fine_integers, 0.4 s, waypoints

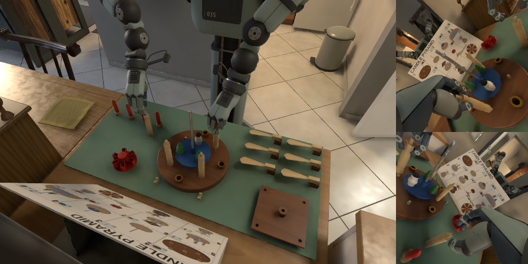R 523 -126 143, 7 2 -100, 96 26 7, 30, tips 12 18 104, 20 61 105, 5 61 105, -8 34 55. L 520 116 136, 6 0 -100, -96 26 -6, 8, tips 12 -28 104, 20 -50 105, 5 -48 106, -8 -36 47. Base. Camera 968 244 646, -61 -25 -75, -36 93 -2
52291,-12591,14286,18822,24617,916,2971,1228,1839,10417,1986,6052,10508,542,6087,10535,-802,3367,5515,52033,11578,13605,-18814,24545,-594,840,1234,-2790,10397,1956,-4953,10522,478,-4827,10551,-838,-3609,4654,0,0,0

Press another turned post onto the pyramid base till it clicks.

52296,-12607,14281,18824,24616,922,2967,1238,1818,10419,1984,6060,10506,538,6070,10462,-801,3407,5474,52006,11568,12838,-18814,24547,-592,0,1279,-3869,10038,1853,-4385,10340,533,-4272,10354,-836,-3613,4646,-17,22,1
